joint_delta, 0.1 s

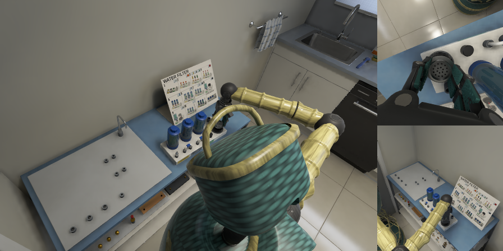R joints 100 75 77 114 91 86 -120, 635 -449 100, -1 0 -100, 37 93 0, 48. Torso joints 556. Camera -1 203 986, 56 -39 -73, -46 -88 11

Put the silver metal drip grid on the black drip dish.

R498499497500498496501487
